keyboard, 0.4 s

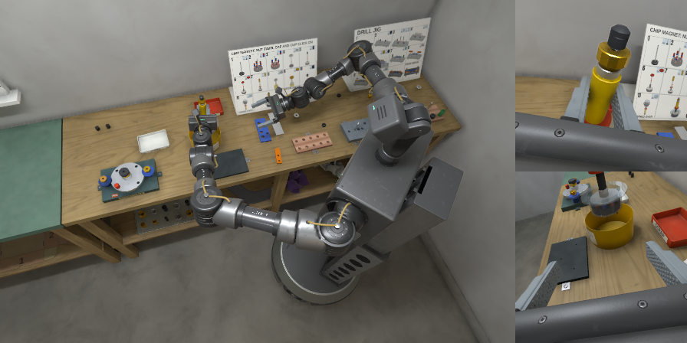R 45 1078 875, -90 36 -23, -25 -1 97, 110. L -189 992 838, -10 20 97, 99 2 10, 28. Base. Camera 1244, 4 88 48, 100 -4 0

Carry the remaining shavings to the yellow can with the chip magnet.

R> a75 f30 s8 k2 e2 j5 L> a1 f9 x28
